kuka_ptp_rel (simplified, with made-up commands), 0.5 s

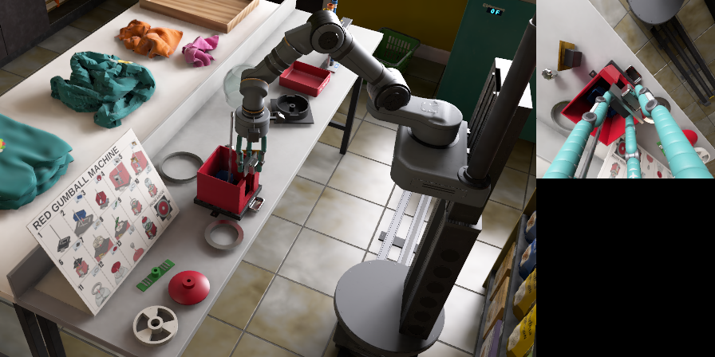R joints 2 -25 42 99 -12 46 -69, 576 147 171, -1 0 -100, -98 18 1, 52. Torso joints 817. Base. Camera 270 1457 1362, 13 -72 -68, -96 -25 8

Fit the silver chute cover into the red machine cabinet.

PTP_REL {A1 -0.17, A2 0.20, A3 1.08, A4 -0.87, A5 0.06, A6 -0.25, A7 0.05}
GRIP(41.4)
